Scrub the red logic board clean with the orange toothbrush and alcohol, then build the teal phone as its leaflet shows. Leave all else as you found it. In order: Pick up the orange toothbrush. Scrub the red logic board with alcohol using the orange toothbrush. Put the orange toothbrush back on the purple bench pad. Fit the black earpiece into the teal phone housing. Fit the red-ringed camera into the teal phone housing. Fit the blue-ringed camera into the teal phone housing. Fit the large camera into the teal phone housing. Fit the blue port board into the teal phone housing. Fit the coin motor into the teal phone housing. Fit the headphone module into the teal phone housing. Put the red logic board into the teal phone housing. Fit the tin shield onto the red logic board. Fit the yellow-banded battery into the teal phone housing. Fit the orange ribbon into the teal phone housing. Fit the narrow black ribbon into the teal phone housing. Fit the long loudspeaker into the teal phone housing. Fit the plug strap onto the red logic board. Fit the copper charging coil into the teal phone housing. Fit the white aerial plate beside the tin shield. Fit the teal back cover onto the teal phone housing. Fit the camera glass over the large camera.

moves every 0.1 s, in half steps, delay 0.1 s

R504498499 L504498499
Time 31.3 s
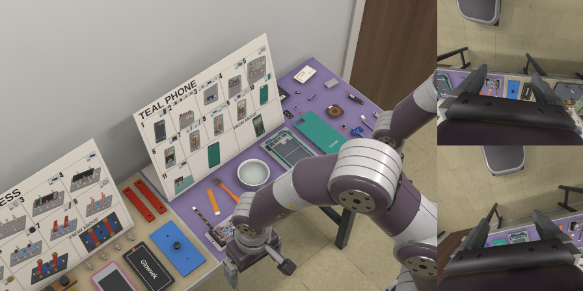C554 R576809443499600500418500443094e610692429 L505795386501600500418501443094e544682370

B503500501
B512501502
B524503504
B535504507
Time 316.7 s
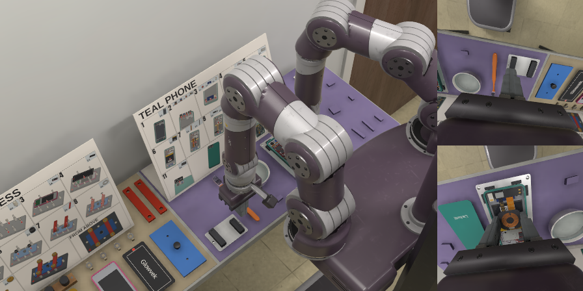C554 R539844491500600500423500437043e548717487 L499830440500600500422500437000e506703433

R506504499
Re522506490
Re522504490
Re524502487
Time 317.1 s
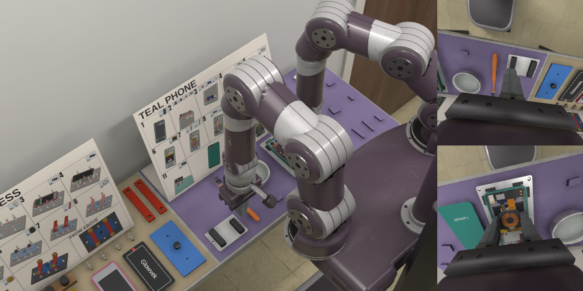C554 R540845491499600501423500437043e548718487 L499830440500600500422500437000e506703433

Re524502487
Re524504487
Re524504487
Re524504487
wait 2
R502498500500500500510
R502498500500500500505
hold
R502496500
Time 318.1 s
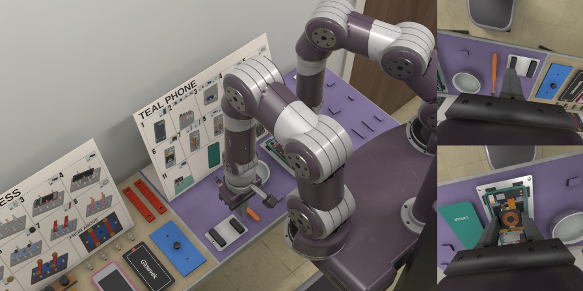C554 R540845491499600500423500437048e548718487 L499830440500600500422500437000e506703433

R502492498
hold
R502496500500500500470
R500498500
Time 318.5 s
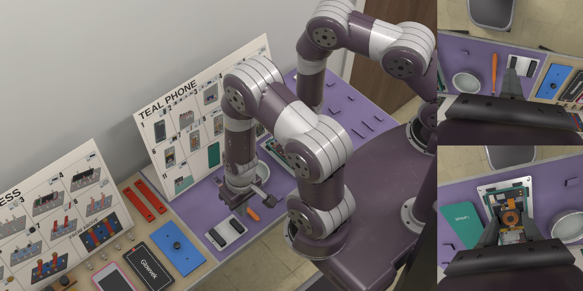C554 R540844491499600500423500437034e548717487 L499830440500600500422500437000e506703433

R500500500500500500481
hold
R502502500
R502506500
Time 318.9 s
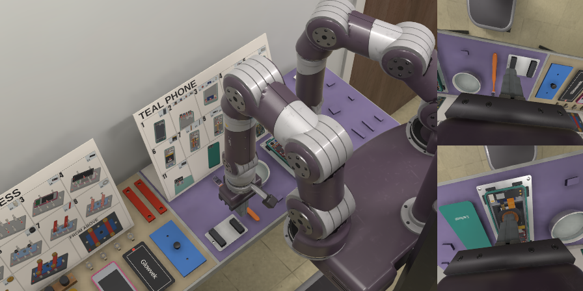C554 R540844491499600500423500436000e548717487 L499830440500600500422500437000e506703433

R502506500
hold
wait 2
R502508498
R502512498
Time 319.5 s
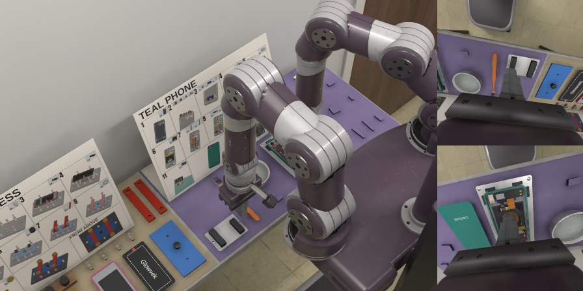C554 R540845491499600500423500437000e548718487 L499830440500600500422500437000e506703433

R502514500
R502516500
hold
hold
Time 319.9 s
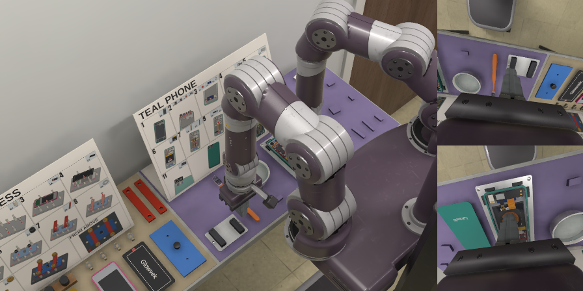C554 R540845491499600501423500437000e547719487 L500830440500600500422500437000e506703433

hold
R502498502
R502480512500500500512
R504472546500498500500
R510478577500494500512
R512490587
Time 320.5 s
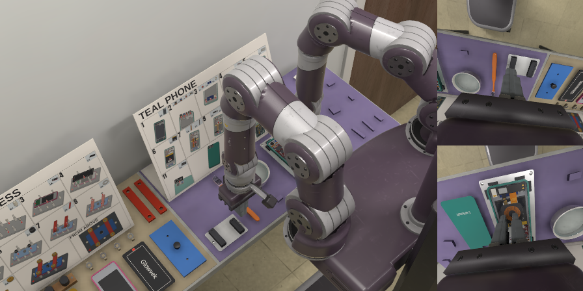C554 R540842495499600500423500436012e550716490 L499830440500600500422500437000e506703433

R512498585500496500500
R512500585500496500512
R511498594502494500500
R513498601502494500511
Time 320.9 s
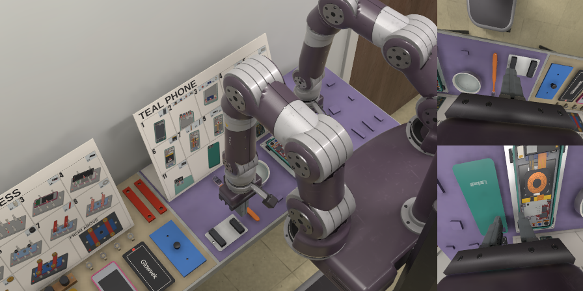C554 R542841514499600500425499433036e557716503 L499830440500600500422500437000e506703433

R511498604502496500500
R513498603500496500512
R513498603502494500500
R511498604502494500511
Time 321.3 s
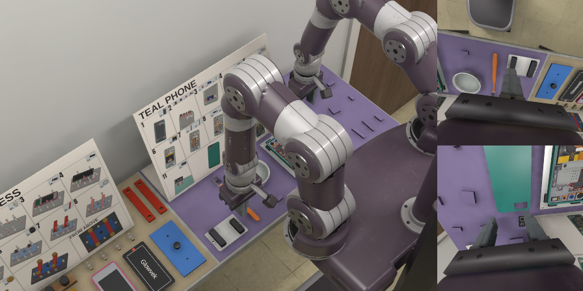C554 R545841536500600499428499431058e564720514 L499830440500600500422500437000e506703433

R511498604502494500500
R511500604502494500511
R511500602
R510502588502496500504
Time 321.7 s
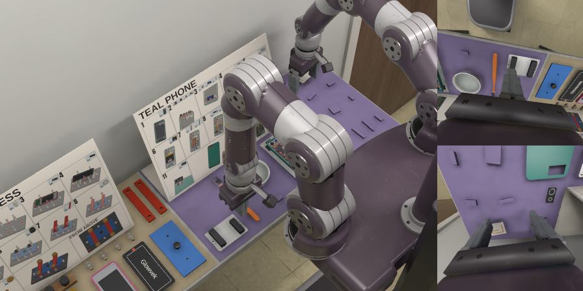C554 R547841559500600500431500427080e570728523 L499830440500600500422500437000e506703433

R507510560
R504514530
R502508510
hold
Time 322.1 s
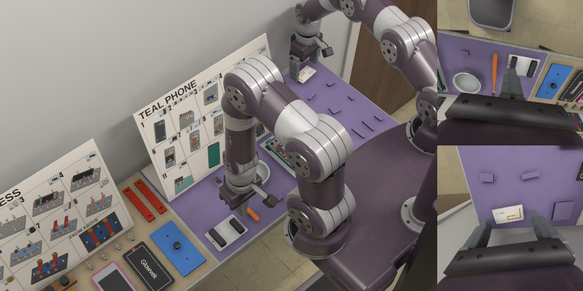C554 R549844573500600500432500426084e572738528 L500830440500600500422500437000e506703433

R500498498
hold
hold
R504508497500498500492
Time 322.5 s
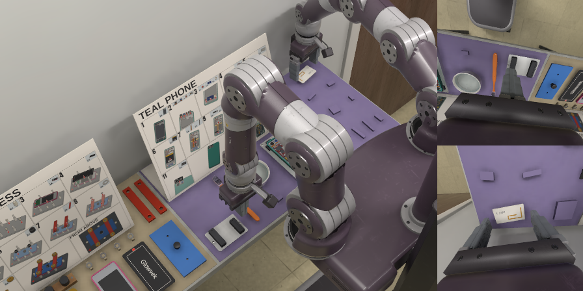C554 R549844573500600500432500426084e572738528 L499830440500600500422500437000e506703432

R507518495
R505520495
R504516497
R502508498
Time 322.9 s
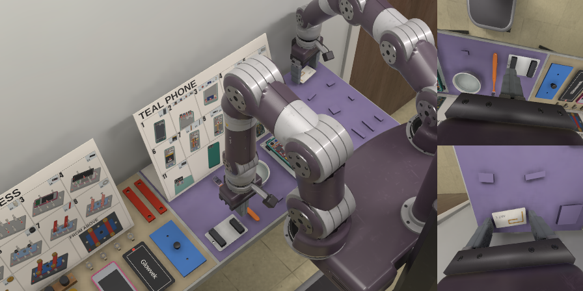C554 R549848573500600500433500426076e573741529 L499830440500600500422500437000e506703433

hold
hold
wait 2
R500498498500500500496
hold
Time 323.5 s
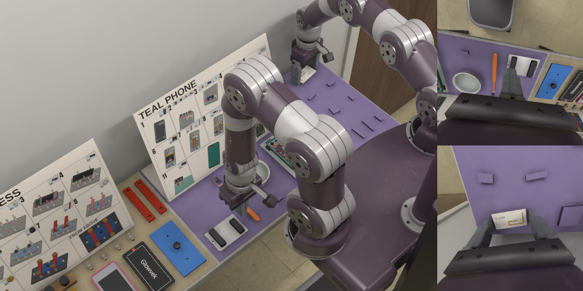C554 R550849573500600500433500426076e573742529 L499830440500600500422500437000e506703433

hold
R502498498500500502496
hold
R502498500500500500496
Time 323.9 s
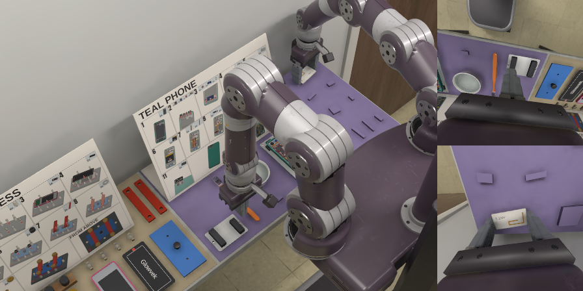C554 R549849572500600500433500426068e573741529 L499830440500600500422500437000e506703433

hold
R500498498500500500496
R500488498
R502470498
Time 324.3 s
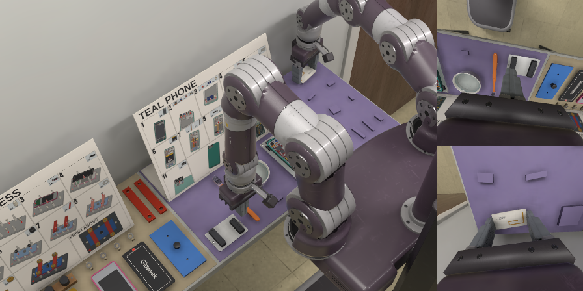C554 R549848573500600500433500426067e573742529 L499830440500600500422500437000e506703433

R502462477
R503470440500504500500
R502482412
R502490400500504498500
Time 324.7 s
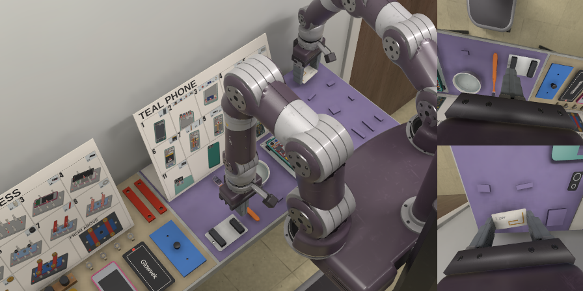C554 R550842565499600501432500427067e572732526 L500830440500600500422500437000e506703432

R503494398498506498500
R504496400498506498500
R502498400498506500500
R501498398498506500500
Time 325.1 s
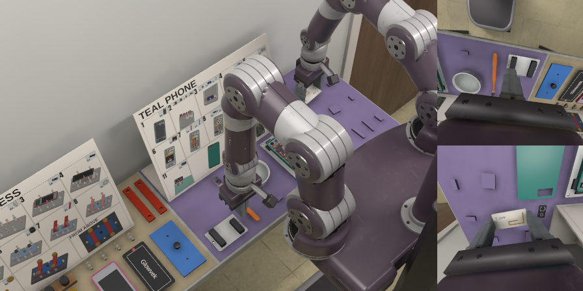C554 R550841544500600501429501429067e569722518 L499830440500600500422500437000e506703432

R492498400
R474498405498504498500
R457498412498506498500
R442500419500506500500
